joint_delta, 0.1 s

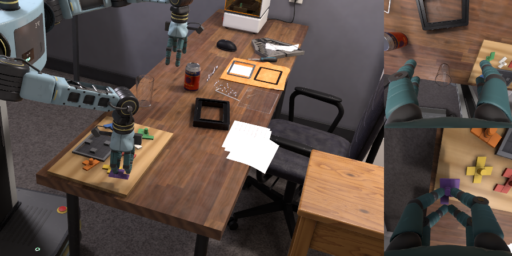R joints 108 48 -122 91 102 -71 -57, 517 -269 825, 0 0 -100, -9 100 0, 7, tips 19 -12 131, 19 11 131, -19 6 130, -19 -6 130. L joints 105 39 -92 71 99 -101 123, 561 247 990, 0 0 -100, 0 -100 0, 112, tips 19 66 131, 19 -66 131, -19 -66 131, -19 66 131. Torso joints 605. Base. Camera 839 -1372 1659, -10 85 -51, 98 17 9

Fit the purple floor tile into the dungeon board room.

R509488505574484505395493t500509497i500485493m500490495r500510495 L500500500500500501500500 B500500500
